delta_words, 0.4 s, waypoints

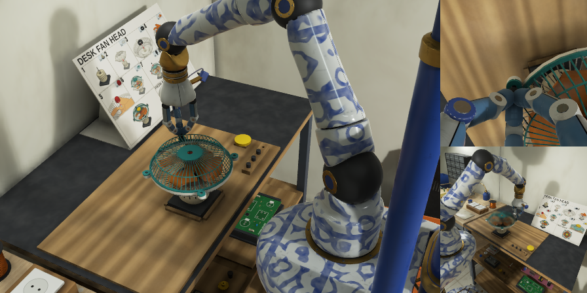R -132 797 1110, -1 100 -1, 26 0 -97, 0, tips 0 -7 147, 7 4 147, -6 4 146. Base. Camera 960, -2 61 79, 100 4 0

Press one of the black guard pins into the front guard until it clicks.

R right 1 down 12 away 1 tipaway 0 open 26t500522486i472484477m527483478 B500500500
